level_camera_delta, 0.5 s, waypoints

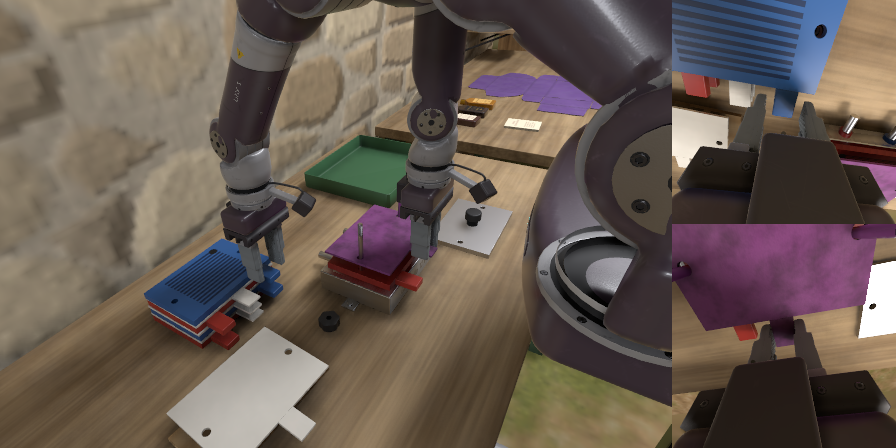R 123 420 553, 1 100 -1, 55 0 84, 25. L -141 429 532, 1 100 -1, 55 0 84, 41. Base. Camera 1324, -3 56 83, 100 6 0

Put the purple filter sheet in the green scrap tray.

R501407509500500500496 L524483414500501500500 B500500500
